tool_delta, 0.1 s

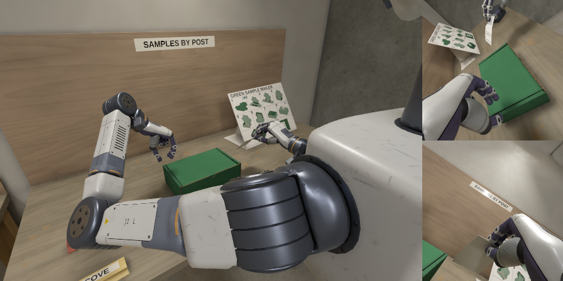R 159 333 723, -60 44 67, -29 -90 34, 0, tips 16 43 123, 22 52 125, 5 53 125, -12 48 120, -28 50 109. L -178 354 634, -1 100 0, -81 0 -58, 24, tips 15 -27 125, 24 -67 125, 6 -66 125, -10 -40 66, -21 -39 60. Base. Camera 508, -2 43 90, 100 5 0

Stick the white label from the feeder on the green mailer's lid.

R556511524500496502500t502516493i498488495m500494497r500500500l500501500 L500500500500500500500t500500500i500499500m500500500r500500500l500500500 B500500500
